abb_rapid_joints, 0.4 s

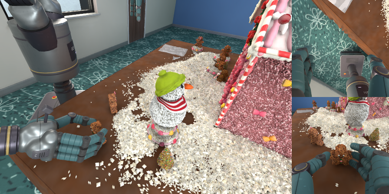R joints 82 55 -3 74 64 77 -61, 410 -806 826, 84 36 -42, 40 -92 1, 78, tips 0 -52 231, 37 48 234, 0 54 235, -37 47 234. L joints -17 33 -25 91 -8 58 90, 715 266 1084, 0 0 -100, 0 -100 0, 202, tips 0 120 232, 37 -117 234, 0 -117 234, -37 -117 234. Torso joints 110. Camera 529 -1197 1307, 17 76 -62, 98 -17 6
T_ROB_R: MoveAbsJ [82.0,55.4,-2.7,74.0,63.6,76.8,-60.8], vmax, fine, tool0;
T_ROB_R: g_MoveTo 77.6;
T_ROB_R: Set_thumb [0.0,-51.9,231.2];
T_ROB_R: Set_index [36.8,48.0,233.7];
T_ROB_R: Set_middle [0.0,54.0,234.5];
T_ROB_R: Set_ring [-36.8,47.0,233.6];
T_ROB_L: MoveAbsJ [-16.9,32.9,-24.8,90.5,-8.0,57.7,90.2], vmax, fine, tool0;
T_ROB_L: g_MoveTo 201.7;
T_ROB_L: Set_thumb [0.0,119.5,231.8];
T_ROB_L: Set_index [36.8,-116.9,234.5];
T_ROB_L: Set_middle [0.0,-116.9,234.5];
T_ROB_L: Set_ring [-36.8,-116.9,234.5];
Set_torso [110.3];

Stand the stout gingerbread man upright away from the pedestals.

T_ROB_R: MoveAbsJ [82.1,56.2,-2.6,73.5,63.8,76.5,-61.2], vmax, fine, tool0;
T_ROB_R: g_MoveTo 62.7;
T_ROB_R: Set_thumb [0.0,-47.6,230.4];
T_ROB_R: Set_index [36.9,47.8,233.7];
T_ROB_R: Set_middle [0.0,48.3,233.7];
T_ROB_R: Set_ring [-36.9,46.8,233.6];
